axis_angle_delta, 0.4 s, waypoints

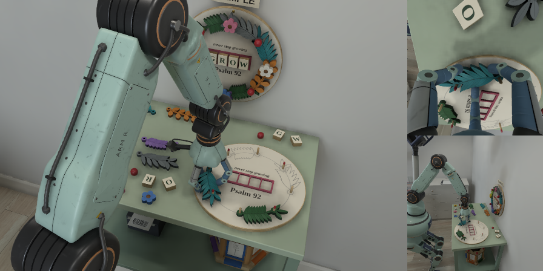R 389 -104 30, 0 0 -100, 95 -32 0, 52, tips 0 -34 146, 30 17 146, -29 17 146. Base. Camera -280 -272 812, 72 19 -67, 29 -96 4

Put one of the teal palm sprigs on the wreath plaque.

position: 0.0 0.0 -0.3; gripper: 3.8; thumb: 0.0 0.1 0.0; index: -0.3 -0.1 0.0; middle: 0.3 -0.2 -0.1
base: 0.0 0.0 0.0
